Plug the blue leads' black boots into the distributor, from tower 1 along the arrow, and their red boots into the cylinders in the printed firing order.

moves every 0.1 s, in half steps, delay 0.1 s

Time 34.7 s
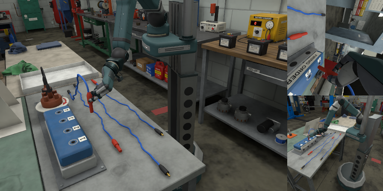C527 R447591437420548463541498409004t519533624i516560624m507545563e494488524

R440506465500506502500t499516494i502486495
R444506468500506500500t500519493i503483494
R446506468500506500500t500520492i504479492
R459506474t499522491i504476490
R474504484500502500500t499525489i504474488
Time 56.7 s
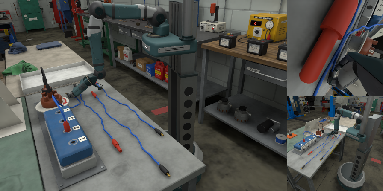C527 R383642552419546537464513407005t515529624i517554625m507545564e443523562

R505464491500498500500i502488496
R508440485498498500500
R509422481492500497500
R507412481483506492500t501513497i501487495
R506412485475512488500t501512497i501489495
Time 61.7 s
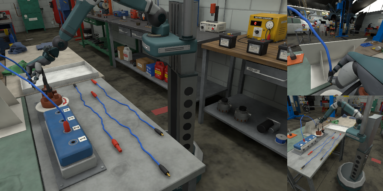C527 R361594498487580441403500522002t516531624i517552625m507545563e456496554

hold
hold
hold
Rt505525490i504477488
hold
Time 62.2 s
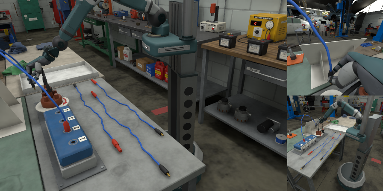C527 R361594498486580441403500522002t516531624i517552625m507545563e456496554

R500500500
hold
hold
hold
hold
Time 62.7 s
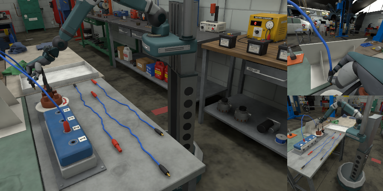C527 R361594498486580441403500522002t516532624i517552625m507545563e456496554

hold
hold
hold
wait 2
R500506502499498504500
R501512504501498508500
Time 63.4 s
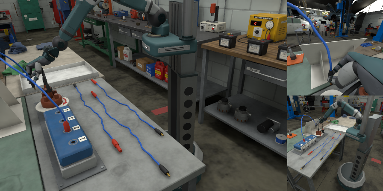C527 R361594498486580441403500522002t517532624i517552625m507545563e456496554

R507520509500496512500
R512524514500496516500
R521520519500496512500t501526490i505473487
R529514520501498508500
R528508516
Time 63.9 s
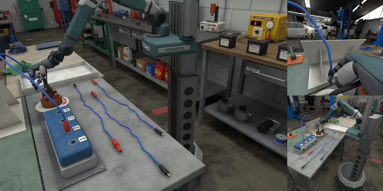C527 R364599501480578441402489519002t517532624i517552625m507545563e456497554

R523506511t503527490i506472486
R515502506
R510498503
hold
R504498499t503529489i506470485
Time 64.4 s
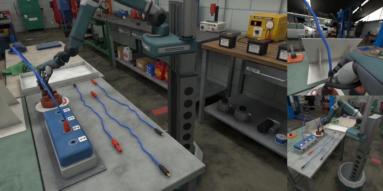C527 R368600504479578441403488519003t515531624i516553626m507545563e456495555

hold
hold
hold
hold
hold
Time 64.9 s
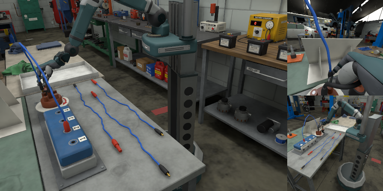C527 R368600504479578441403488519004t514530625i516554626m507545563e456495555

hold
R507498495498500498500
R509500493497500495500
R509502495
R507508497498500500500
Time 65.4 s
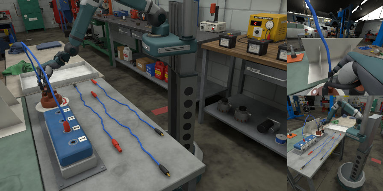C527 R369600504480578441403490520004t514530625i516554626m507545563e457495555

R505512497
R503512496
R500508498
hold
hold
